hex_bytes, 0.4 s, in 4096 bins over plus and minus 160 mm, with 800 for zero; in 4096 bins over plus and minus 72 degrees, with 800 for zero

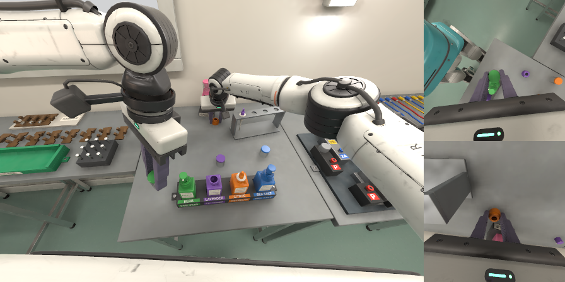R 17 466 519, -4 93 35, -99 0 -11, 32. L -125 302 145, -19 96 -18, -68 0 73, 30. Base. Camera 485, 0 77 64, 100 0 0

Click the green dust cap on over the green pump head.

800800800800800800DC95C17436E27BE7F88FADCA800800800
